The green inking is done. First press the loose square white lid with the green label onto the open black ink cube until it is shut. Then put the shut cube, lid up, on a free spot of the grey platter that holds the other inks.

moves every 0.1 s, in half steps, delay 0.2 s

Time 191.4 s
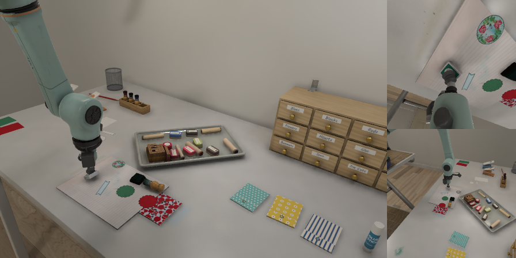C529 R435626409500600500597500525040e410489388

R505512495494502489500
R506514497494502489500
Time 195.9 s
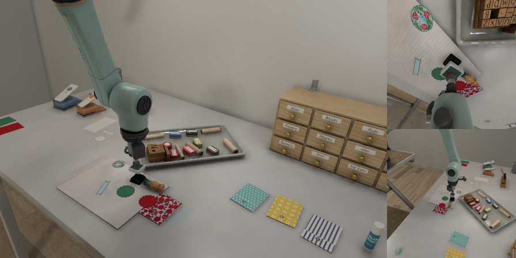C529 R467618409500600501590500544000e435484384

R500500498
R500510498
R500522498
R500526498
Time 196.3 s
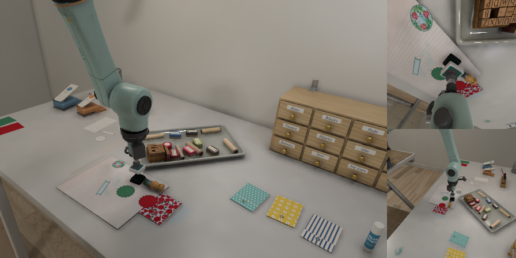C529 R467618409500600501590500544000e435484384

R500522498
R500516498
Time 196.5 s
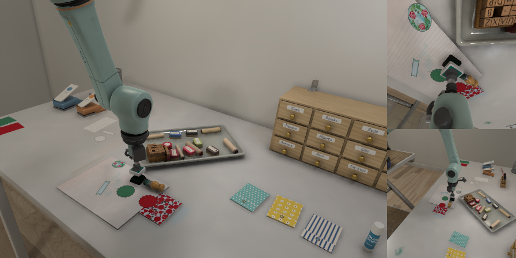C529 R467621409500600500590500544000e435487384

R500514498
R500512500
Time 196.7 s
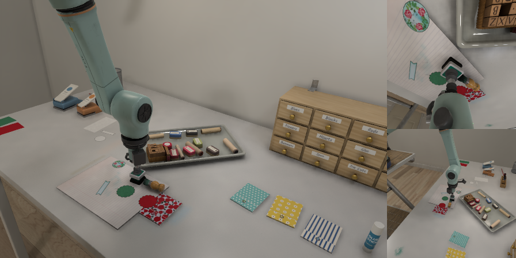C529 R467623409500600500590500544000e436489385

R500510500
R498510498
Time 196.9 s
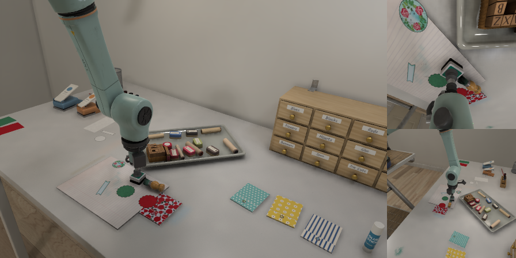C529 R467625408500600500590500544000e436490386

R498514498
R498516498
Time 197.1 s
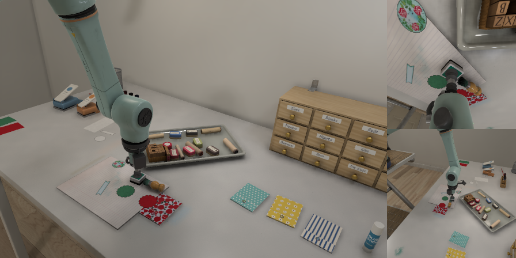C529 R467626409500600501590500544000e436491386

R498516498
hold
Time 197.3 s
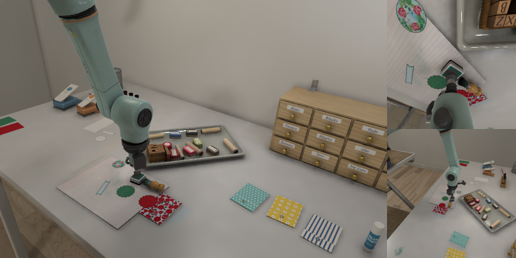C529 R467626409500600501590500544000e436491386

hold
hold
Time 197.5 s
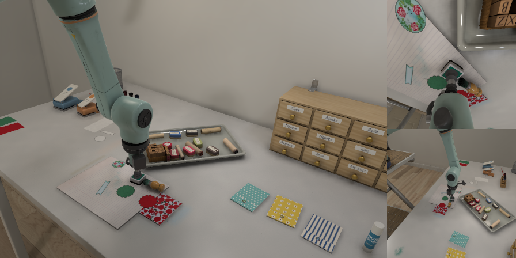C529 R467626409500600501590499544000e436492386

R498494502
R499474506498498500500
R502452520500494500500
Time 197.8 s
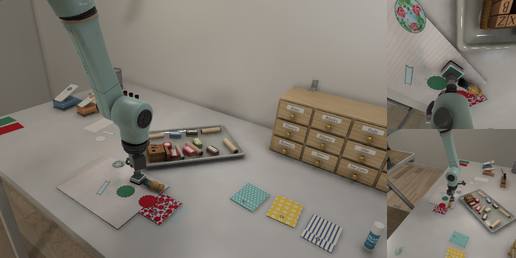C529 R467627409500600501590500544000e436492386

R505442536500488500500
R506448552500478500500
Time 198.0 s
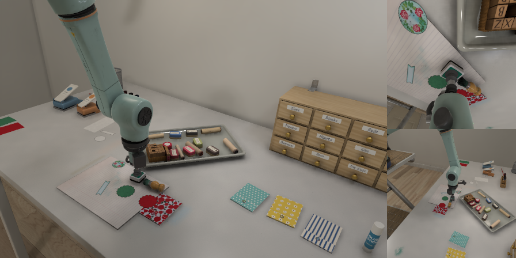C529 R467624409500600500590500544000e435490386

R505458564500468500500
R505472568500464500500e506504501
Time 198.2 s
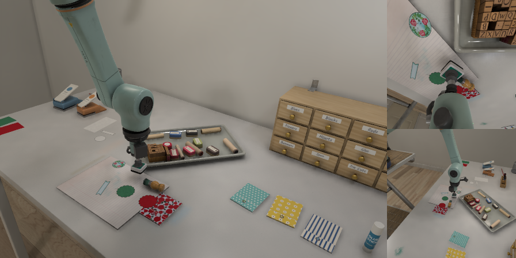C529 R468618413500600500588500548000e434486385

R507482566500464500500e513514504
R507490566500464500500e515522505
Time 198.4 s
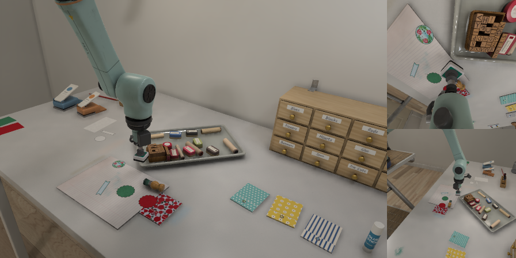C529 R468613421500600500581500558000e434485384

R507494568502464500500
R508500570502464500500
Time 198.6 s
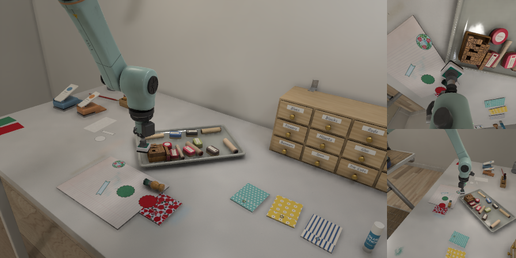C529 R469611428500600500572500569000e435487385

R508504570500466500500
R508510570500470500500
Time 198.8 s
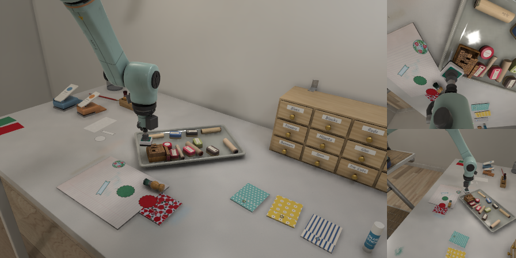C529 R470611436500600500562500579000e437490385

R507514566502476500500
R506520550502488500500
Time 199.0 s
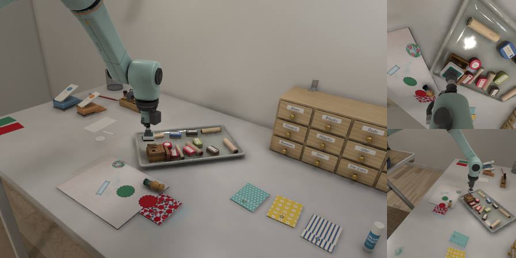C529 R471611444500600499550501586000e438495387

R503522534
R502514518
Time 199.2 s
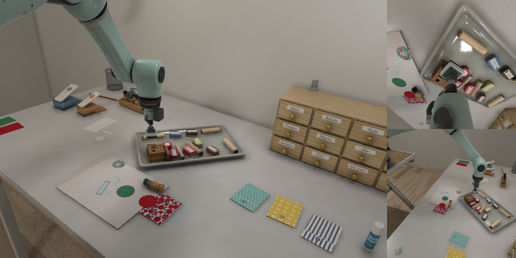C529 R472613452500600500542500591000e440502389

hold
hold
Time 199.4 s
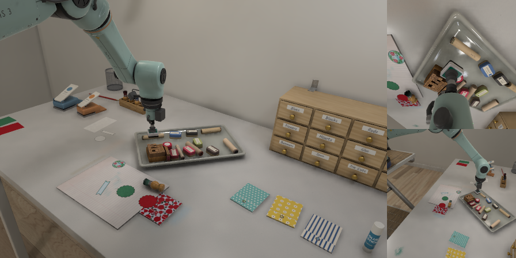C529 R472616456500600500541500591000e440507390

hold
R498508498
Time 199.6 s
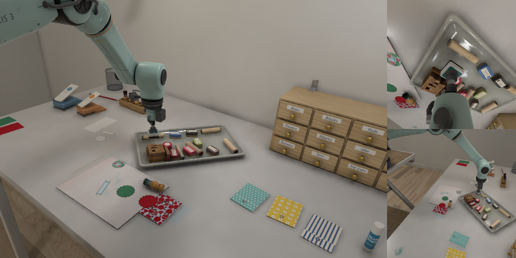C529 R473617456500600500541500591000e440509390

R498520498
R500526500
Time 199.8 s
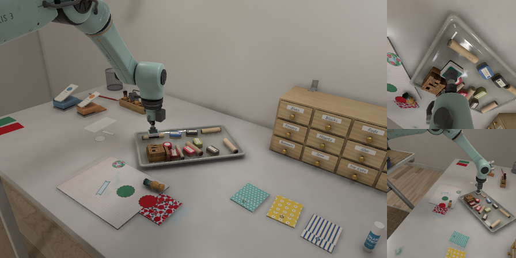C529 R472617456500600500541500591000e440508390

R500526500
R500524498
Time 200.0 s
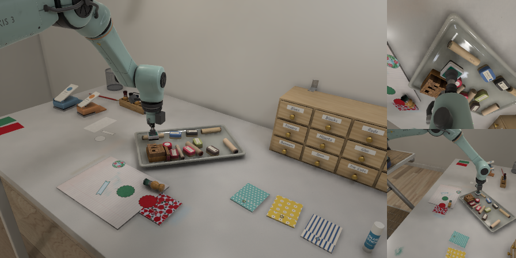C529 R472620456500600500541500591000e440510390

R500520498
R500514498
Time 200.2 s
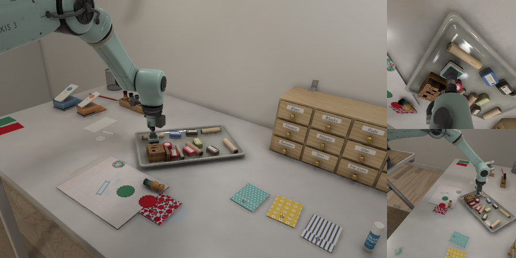C529 R472623457500600500541500591000e440513391

R500508500
hold
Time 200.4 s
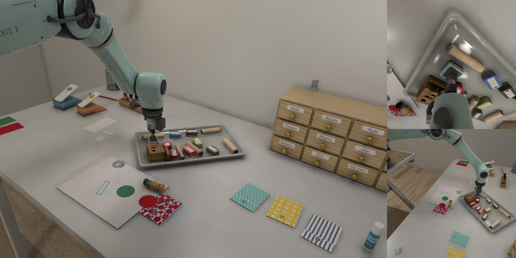C529 R472625456500600500541500591000e440515391

hold
R500504498500500500530
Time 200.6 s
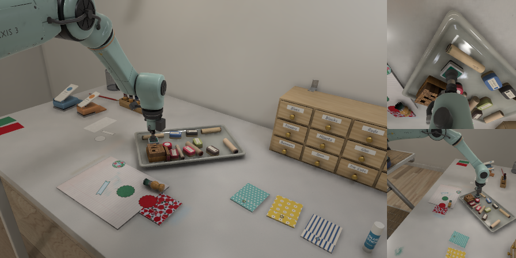C529 R472625457500600500541500591000e440516391

hold
hold
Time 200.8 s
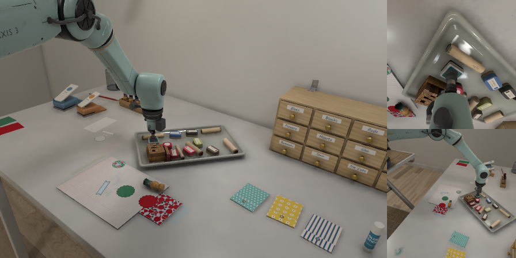C529 R472625457500600500541500591000e440516391

hold
R498496498
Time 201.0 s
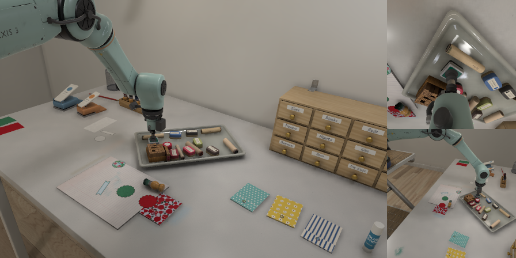C529 R473625457500600500541500591040e440516391

R497478496
R496456493502500500500
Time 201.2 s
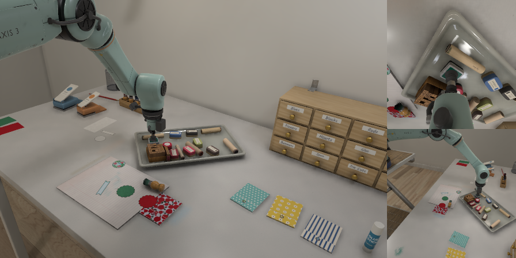C529 R473626457500600500541500591040e440516391

R495438487511500496500
R492432481521500492500
